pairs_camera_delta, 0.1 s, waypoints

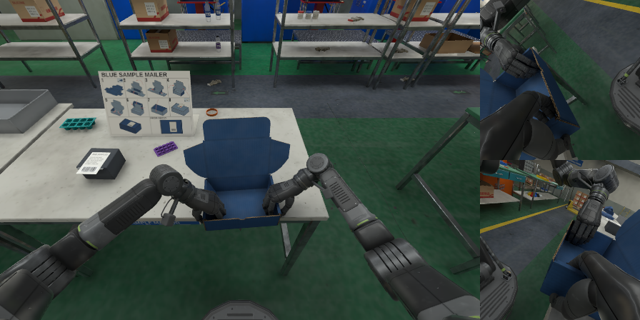R 121 189 687, -16 86 48, -98 -7 -21, 9, tips 16 34 124, 21 57 125, 4 60 125, -12 58 121, -28 61 109. L -109 200 666, -10 69 71, -99 -3 -12, 30, tips 16 -33 123, 21 -77 125, 4 -77 125, -12 -77 121, -27 -76 109. Base. Head 0 46. Camera 1447, 0 -69 -72

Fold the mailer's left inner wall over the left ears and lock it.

R: position x=+0 y=+16 z=+7 rotation rx=-4.3 ry=+0.6 rz=-0.7 grip=-9 thumb thumb_x=+0 thumb_y=+6 thumb_z=-1 index index_x=+0 index_y=-1 index_z=+0 middle middle_x=+0 middle_y=+0 middle_z=+0 ring ring_x=+0 ring_y=+0 ring_z=+0 little little_x=+1 little_y=+0 little_z=+0 | L: position x=-1 y=+1 z=+1 rotation rx=+0.2 ry=-0.5 rz=+0.4 grip=-17 thumb thumb_x=+0 thumb_y=-8 thumb_z=-2 index index_x=+0 index_y=+6 index_z=+0 middle middle_x=+0 middle_y=+3 middle_z=+0 ring ring_x=+0 ring_y=+1 ring_z=+0 little little_x=+0 little_y=+0 little_z=+0 | base forward=+0 left=+0 turn_left=+0.0 | head pan=-0.4 tilt=-0.1
